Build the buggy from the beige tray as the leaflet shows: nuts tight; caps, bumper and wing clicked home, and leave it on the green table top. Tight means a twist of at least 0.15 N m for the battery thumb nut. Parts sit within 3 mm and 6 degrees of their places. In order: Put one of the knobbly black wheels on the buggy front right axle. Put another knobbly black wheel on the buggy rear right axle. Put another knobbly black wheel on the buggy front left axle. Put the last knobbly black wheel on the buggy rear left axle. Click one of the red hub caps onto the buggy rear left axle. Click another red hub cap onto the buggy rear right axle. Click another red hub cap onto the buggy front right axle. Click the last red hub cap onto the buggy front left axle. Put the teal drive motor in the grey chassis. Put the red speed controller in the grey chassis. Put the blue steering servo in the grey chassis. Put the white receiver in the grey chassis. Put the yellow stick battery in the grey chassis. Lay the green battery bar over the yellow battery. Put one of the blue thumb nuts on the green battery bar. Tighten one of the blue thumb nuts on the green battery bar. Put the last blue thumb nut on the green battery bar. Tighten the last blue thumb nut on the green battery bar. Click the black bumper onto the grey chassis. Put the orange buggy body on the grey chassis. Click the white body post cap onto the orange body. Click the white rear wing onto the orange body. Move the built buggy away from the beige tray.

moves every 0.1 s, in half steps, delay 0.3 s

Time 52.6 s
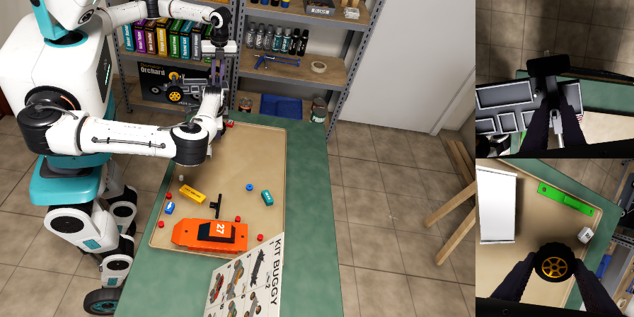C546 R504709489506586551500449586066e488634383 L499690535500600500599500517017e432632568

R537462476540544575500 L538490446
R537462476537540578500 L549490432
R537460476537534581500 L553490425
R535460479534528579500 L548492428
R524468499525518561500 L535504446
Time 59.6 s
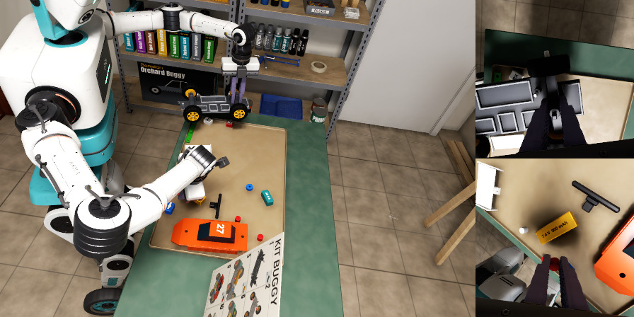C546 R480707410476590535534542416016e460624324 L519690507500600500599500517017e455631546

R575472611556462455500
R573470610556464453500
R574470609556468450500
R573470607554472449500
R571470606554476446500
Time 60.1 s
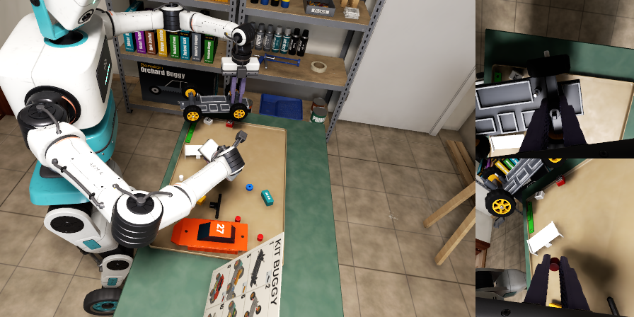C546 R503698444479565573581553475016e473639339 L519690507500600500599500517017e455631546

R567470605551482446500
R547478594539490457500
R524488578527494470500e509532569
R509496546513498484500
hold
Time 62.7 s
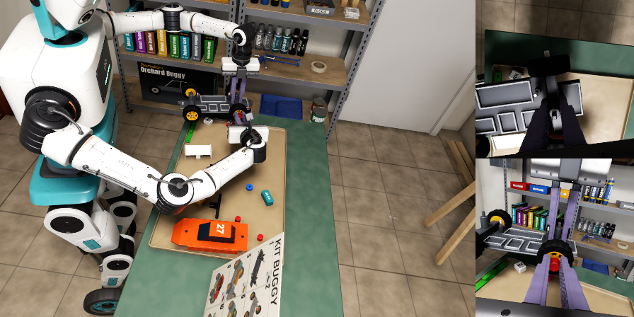C546 R522687485483526595598500517016e480659369 L519689506500600501599500514017e456631545

R505504504503502500500 L498502509499496502500
R506502499500502500500 L499500507500498503500
hold
hold
hold
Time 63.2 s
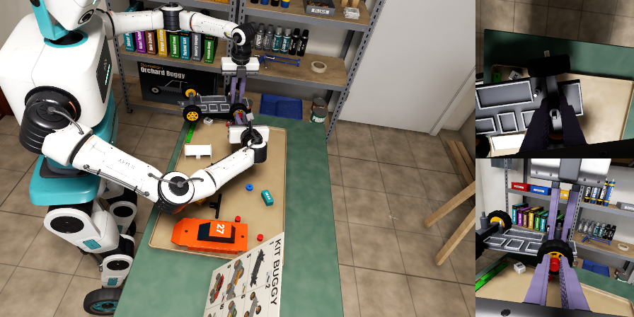C546 R522688487483526595598500517016e480660371 L519690507500600500599500516017e455632546

R503502497500502500510
hold
L496498505500498503500
hold
R504500495
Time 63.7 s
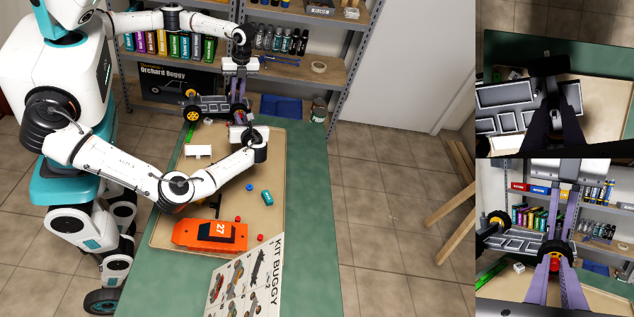C546 R522688487483526595598500517016e480660371 L519690507500600500599500516017e455631546

hold
hold
hold
R493504479497500495500 L493496499500518503500
R484510446488496486500 L483496496499550502500
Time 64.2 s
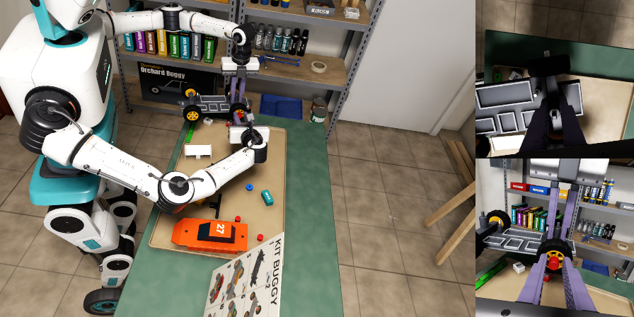C546 R523688486484526595599500517026e480660371 L519690508500600500599500516017e455632546

R465518418477490471500 L474494494499572502500
R437526409464482456500 L468494495499578502500
R420534405454474445496 L470494496499576502500
R412536401450466444500 L470494496499576504500
R412536399449460449500e484418441 L471494495499578504500
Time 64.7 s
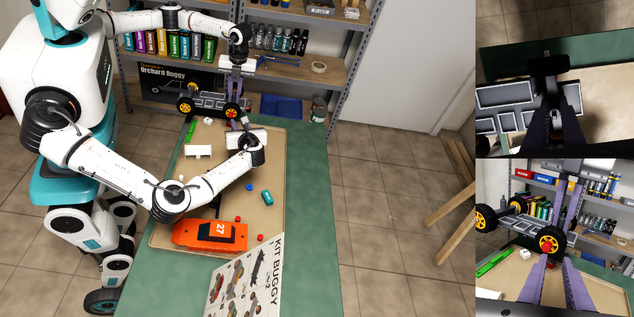C546 R519690476485537592597490520026e478656359 L516689507500600500599500483017e454631548

R412536396446456452500 L471496495500578503500
R413534394444452458500 L470496496502576501500
R413532394445448463500 L470494496502576501500
R414530393443444469500 L473494496500578503500
R414530393442442474500 L473494496500578503500
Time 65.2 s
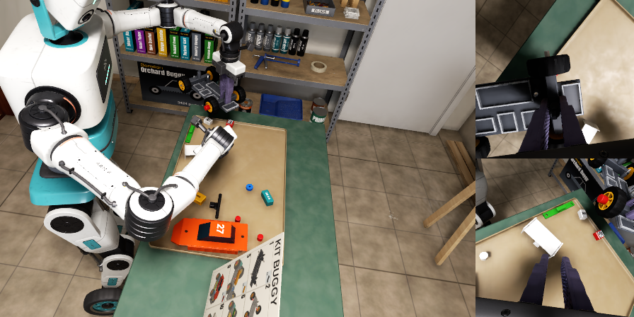C546 R496700448490579561571463560022e473636339 L508688506499600500560500420017e450631553

R426532404448448481500e520478526 L470494496502578501500e489490514
R444536426459460490500e522488533 L470494496502576501500
R467530455473476496500 L473494496502576501500
R487514482488490498500 L473496496500578500500
R497504495 L471494497501578498500
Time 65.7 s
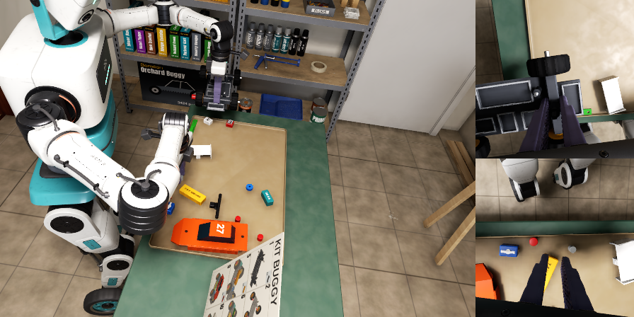C546 R474708420499599512522488597022e473627338 L500688505499600500488500401017e447631557

L473494496501578498500
L473494496503576500500
L473496496503576500500
L477504497501564498500
L484516497501544498500
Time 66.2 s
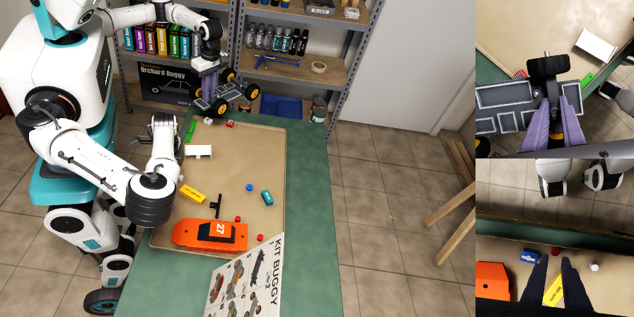C546 R469712414500600501511499599022e475627341 L492687503500600500423499436017e444630560

L492518501501524498500
L497508500
L500500500498502499500
hold
L501496498500500497500
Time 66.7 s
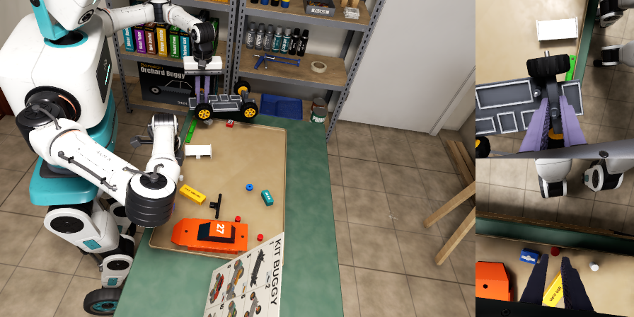C546 R469712414500600500511500599022e476627341 L486689503500600501402500482017e442632561

hold
hold
L500498500
hold
R498518499
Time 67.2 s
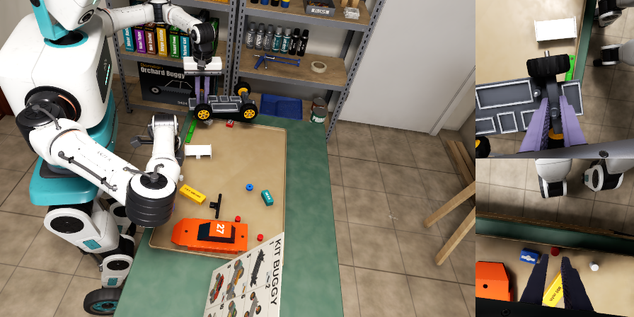C546 R469712414500600500511500599022e476627341 L486689502500600500401500483017e442632562

R498544499
R497552500
R498546499
R500528500500500500500
R500510500
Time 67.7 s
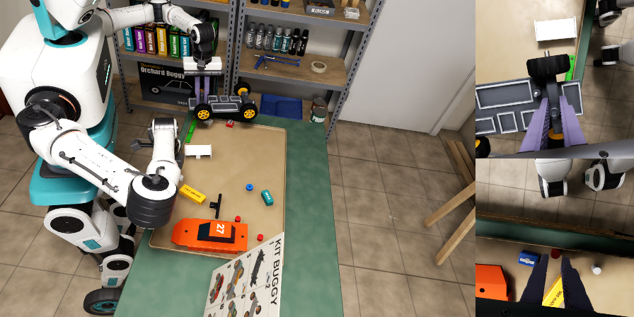C546 R469718414500600500511500599022e476631342 L486690502500600500401500483017e441632562

L500498500500502497500
hold
hold
R500500500500500500478
hold
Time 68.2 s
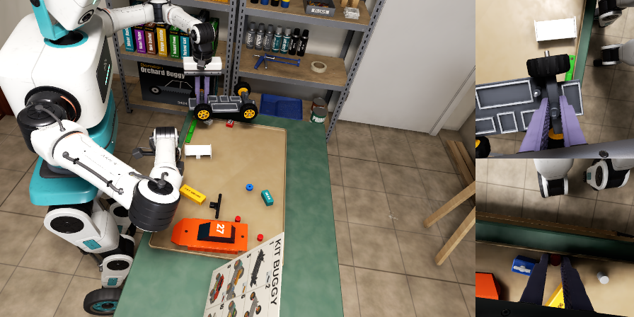C546 R469723414500600500511500599022e476633343 L486690502500600500401500484017e441632562

hold
hold
R500498500
R500474503502502501500 L501496498
R502442510506506502500 L503496497
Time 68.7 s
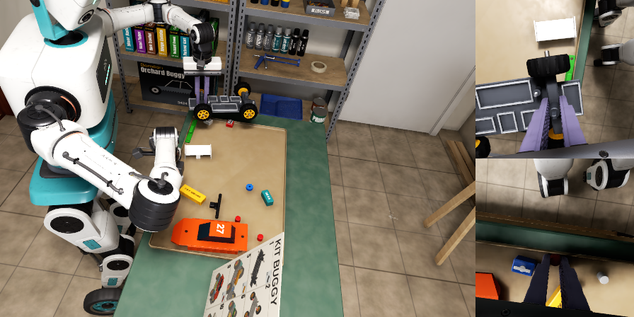C546 R469723414500600500511500599016e476633343 L486690503500600500401500484017e441632562

R509436530521518506500 L503498497
R521450558538532510500
R530464575552544516500 L501498498
R532472585558548524500e461522456
R532472588562548532500e465526464
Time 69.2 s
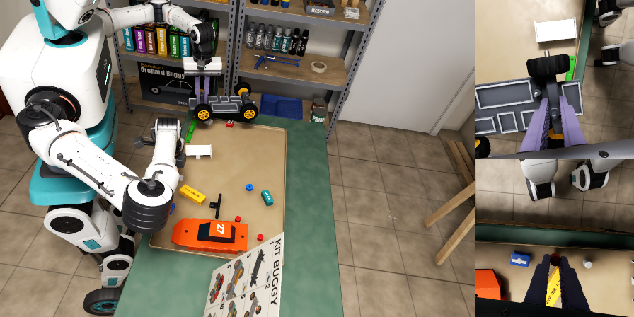C546 R470712419497599511521489597016e474629339 L487690502500600500401500484017e442632562

R534470589562546537500
R534468586559542542500
R535468584558540546500
R536466583560534550500
R536466580559530555500
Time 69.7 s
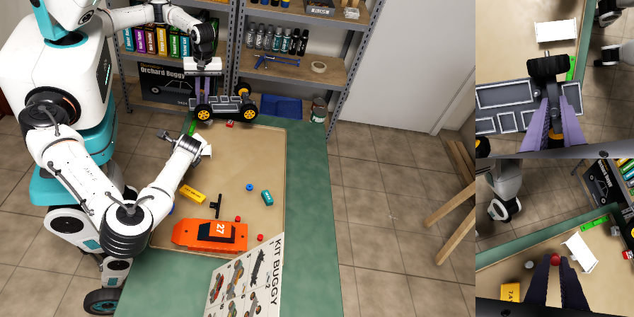C546 R479704443488576564567459562016e466635330 L487690502500600500401500484017e442632562

R536466580556524558500
R533466578556516558500
R524470573546510548500
R510480567532506536500
R501488547518504519500
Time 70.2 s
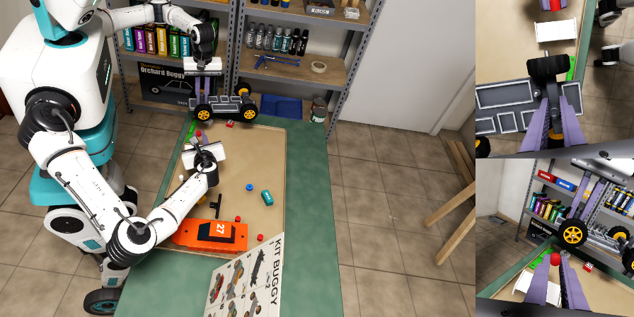C546 R489693467482519597597486520016e463664340 L487690502500600500401500484017e442632562

R501496518505502507500
hold
R498500499500500500500
hold
hold
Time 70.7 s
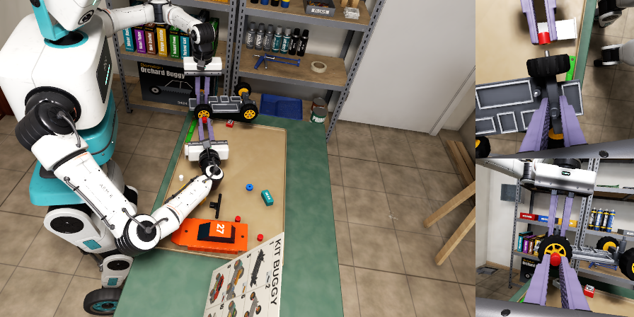C546 R491690477484500599599500516016e462674349 L487690502500600500401500484017e442632561

R499500504
R497498513
R497498520
R495500522
R496500517
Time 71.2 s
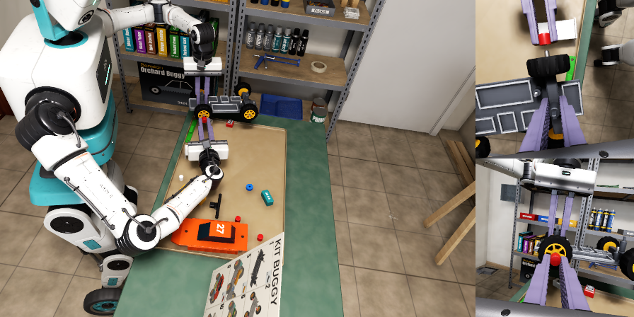C546 R491690478484500599599500516016e462674349 L487690502500600500401500484017e442632561

hold
hold
R495496503503498500500 L502496488498502496500
R488494508 L502494481495504496500
R483492515503496500500 L503494471493504497500
